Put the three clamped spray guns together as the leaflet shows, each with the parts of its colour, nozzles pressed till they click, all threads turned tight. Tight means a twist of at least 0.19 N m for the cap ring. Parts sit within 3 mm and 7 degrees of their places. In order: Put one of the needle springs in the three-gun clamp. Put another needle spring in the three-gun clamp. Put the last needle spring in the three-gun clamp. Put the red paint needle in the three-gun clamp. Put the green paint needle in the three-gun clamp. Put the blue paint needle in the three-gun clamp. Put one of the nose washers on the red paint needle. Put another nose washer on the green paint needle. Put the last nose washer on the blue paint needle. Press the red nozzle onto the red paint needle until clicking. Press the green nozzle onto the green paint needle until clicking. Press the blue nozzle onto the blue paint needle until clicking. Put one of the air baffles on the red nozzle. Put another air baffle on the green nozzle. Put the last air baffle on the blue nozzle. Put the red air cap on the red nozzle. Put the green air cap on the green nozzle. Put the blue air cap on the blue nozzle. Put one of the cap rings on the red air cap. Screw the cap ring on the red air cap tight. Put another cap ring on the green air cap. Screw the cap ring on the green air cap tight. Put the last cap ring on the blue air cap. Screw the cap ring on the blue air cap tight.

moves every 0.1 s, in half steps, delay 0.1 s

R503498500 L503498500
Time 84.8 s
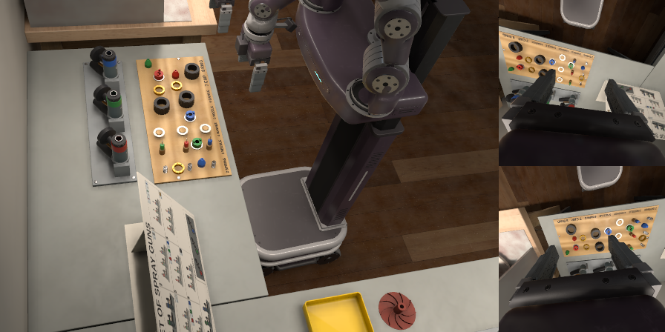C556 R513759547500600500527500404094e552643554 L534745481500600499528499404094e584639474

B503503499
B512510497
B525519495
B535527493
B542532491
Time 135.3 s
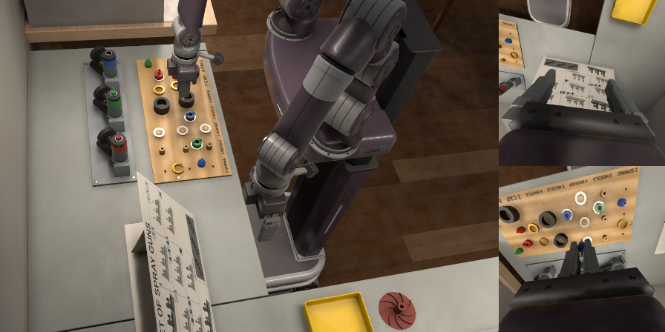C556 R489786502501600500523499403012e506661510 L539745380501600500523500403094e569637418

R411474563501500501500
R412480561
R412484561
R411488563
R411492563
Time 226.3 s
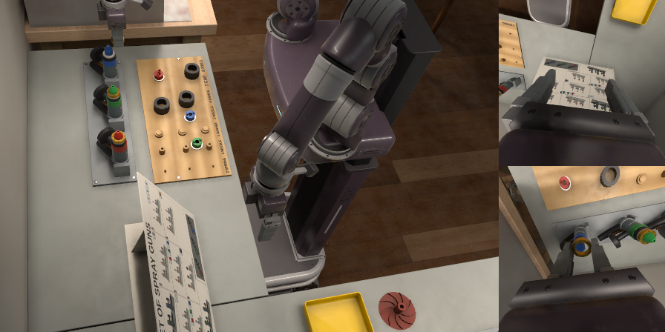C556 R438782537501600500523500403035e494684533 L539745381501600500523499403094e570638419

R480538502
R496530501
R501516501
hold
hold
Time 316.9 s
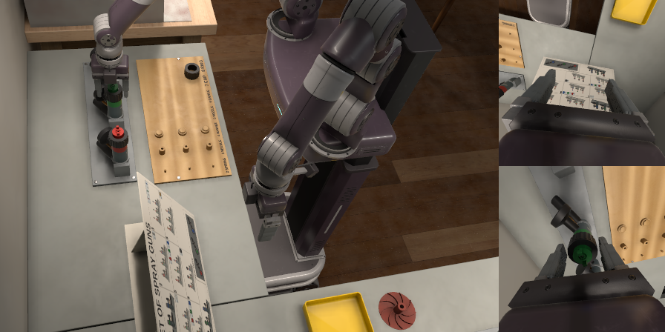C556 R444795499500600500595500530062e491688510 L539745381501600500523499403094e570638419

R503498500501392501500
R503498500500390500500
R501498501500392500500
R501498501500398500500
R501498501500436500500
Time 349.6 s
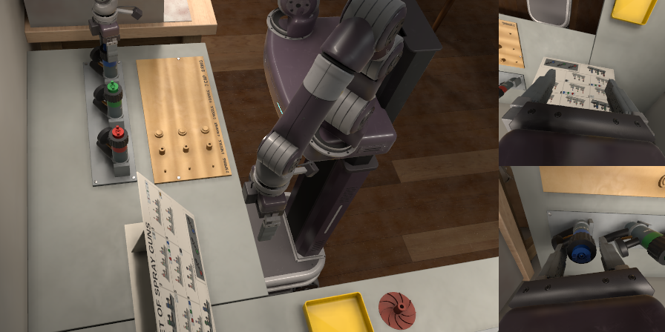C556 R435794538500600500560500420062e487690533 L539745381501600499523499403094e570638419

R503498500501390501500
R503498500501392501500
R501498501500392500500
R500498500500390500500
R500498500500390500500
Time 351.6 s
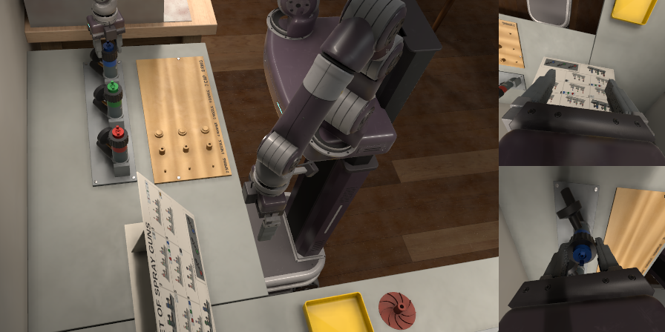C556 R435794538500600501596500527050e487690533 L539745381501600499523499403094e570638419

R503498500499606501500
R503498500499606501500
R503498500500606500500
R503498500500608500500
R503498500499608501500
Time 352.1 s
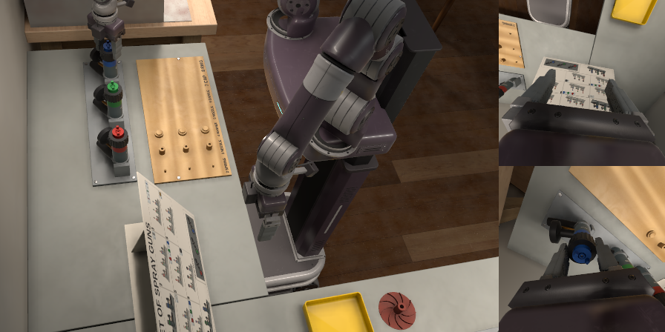C556 R435794538500600501576500435050e487690533 L539745381501600499523499403094e570638419

R503498500499608501500
R501498501500606500500
R501498501500606500500
R501498501500606500500
R501498501500608500500
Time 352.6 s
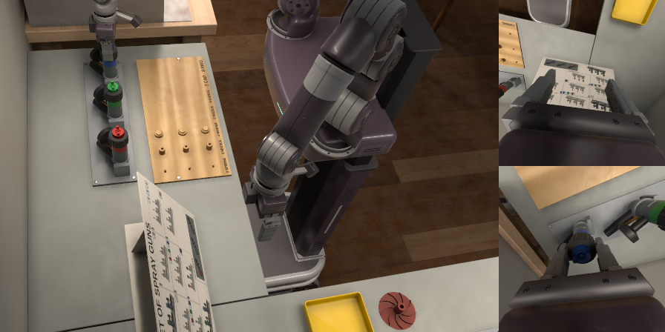C556 R435795538500600500486500401050e487690533 L539745380501600500523499403094e570638419

R501498501500606500500
R501498501500606500500
R501498501500608500500
R501498501500608500500
R501498501500606500500
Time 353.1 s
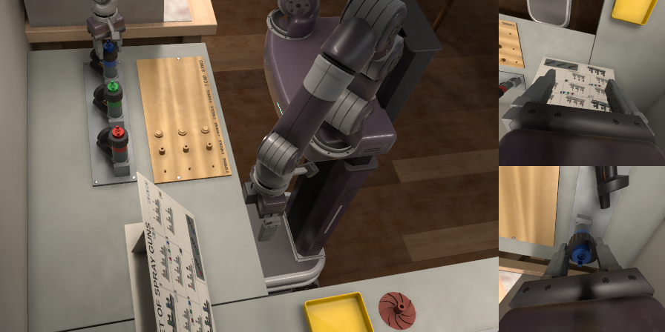C556 R435795537500600500410500457050e487690533 L539745381501600500523499403094e570638419

R501498501500606500500
R501498501500606500500
R501498501500606500500
R501498501500606500500
R501498501500604500500
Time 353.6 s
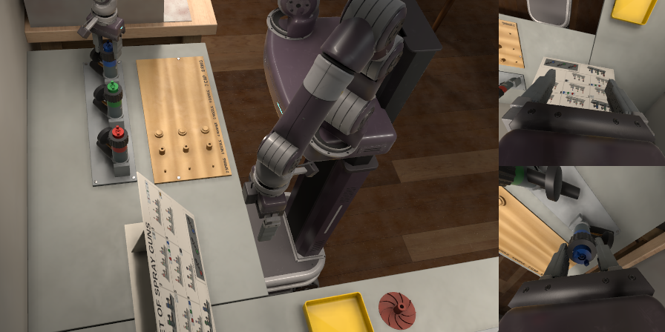C556 R435795537500600500415500552050e487691533 L539745381501600500523499403094e570638419

R501498501500586500500
R501498501500568500500
R501498501500560500500
R501498501500556500504
R501498501500536500500
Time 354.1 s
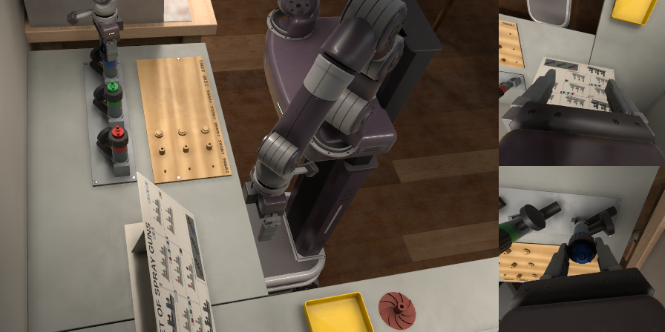C556 R435795538500600500462500592051e487691533 L539745381501600500523499403094e570638419

hold
hold
hold
hold
R501498501500504500515
hold
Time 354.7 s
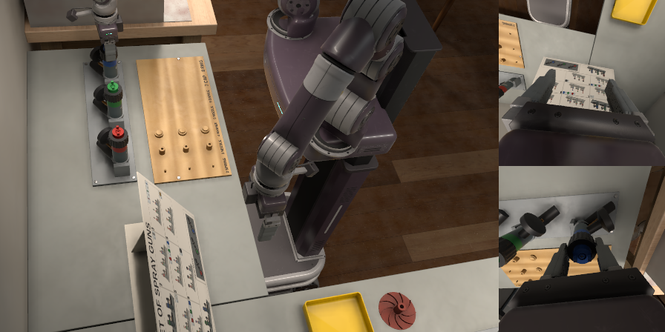C556 R435795538500600500467500594064e487691533 L539745381501600500523499403094e570638419

hold
hold
hold
hold
R503490500499488501500 Le505512509
R503478500499474501500
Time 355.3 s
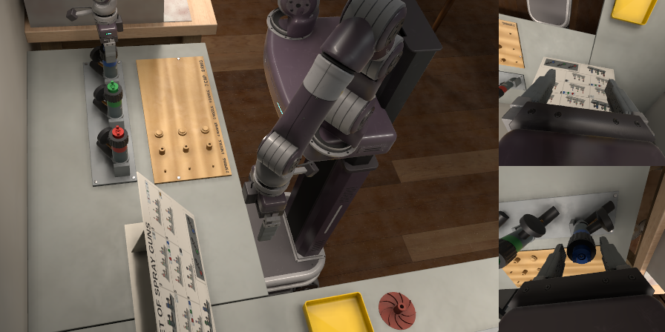C556 R435795538500600500467500594065e487690533 L539745381501600499523499403094e570639420

R503460500500468500500
R503446500500468500500
R513442502500470500500
R527440505500470500500
R551442510500468500500
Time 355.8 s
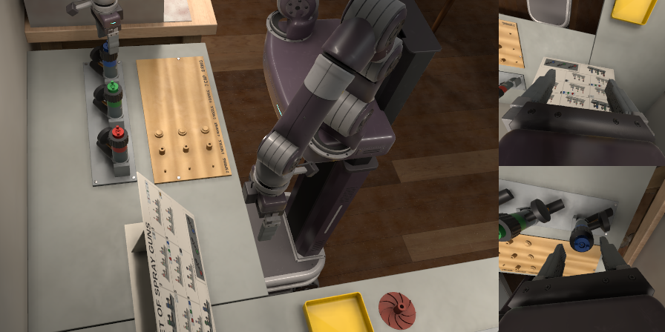C556 R436783538500600500442500581065e492679534 L539745381501600499523499403094e571639420

R573450516501468499500
R590458519501470499500
R594470521500470497500
R580480518499470499500
R556490513499472499500
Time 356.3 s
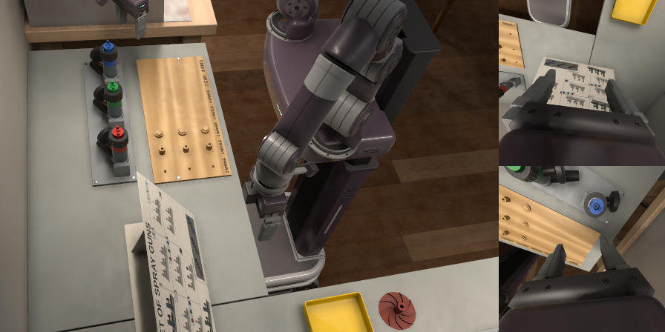C556 R457772542499600500421499561065e505662536 L540745381501600499523499403094e571639420

R531496507501482499500
hold
hold
hold
hold
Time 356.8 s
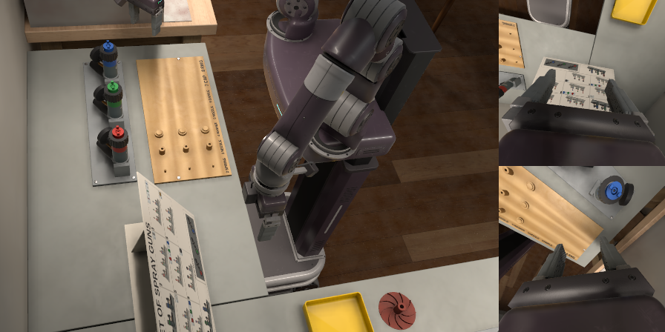C556 R462771543500600500415500552065e507661536 L539745381501600499523499403094e571639420

hold
hold
hold
hold
hold
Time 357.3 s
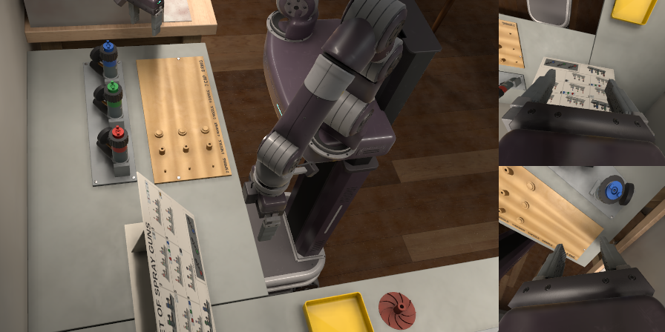C556 R462771544500600500415500552065e507661536 L539745381501600499523499403094e571639420

hold
hold
hold
hold
hold
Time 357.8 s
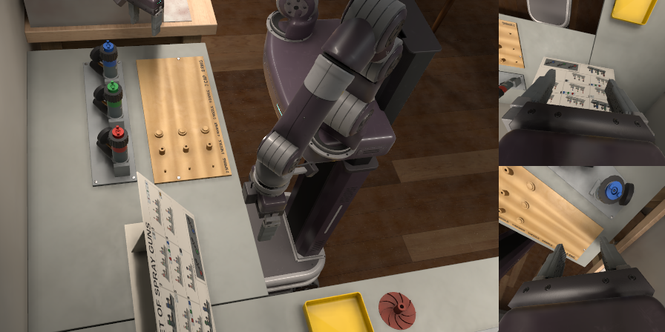C556 R462771543500600500415500552065e507661536 L539745381501600499523499403094e571639420

done
